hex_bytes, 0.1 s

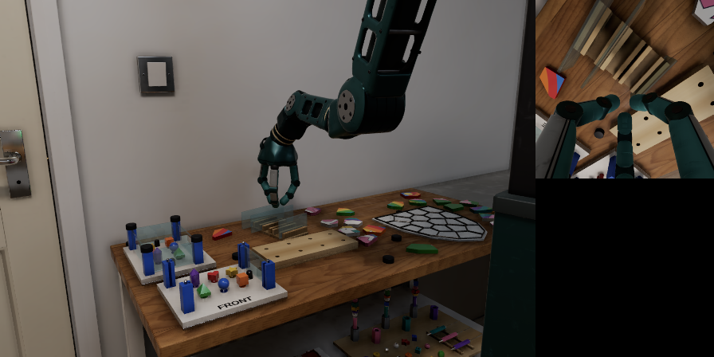R 16 279 997, -4 100 4, 74 6 -67, 15, tips 0 -16 153, 14 8 152, -14 8 152. Base. Camera 381, -1 22 98, 100 3 0

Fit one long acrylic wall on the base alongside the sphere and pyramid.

8497CF85580781186DE59800800800800800800800800800800800800
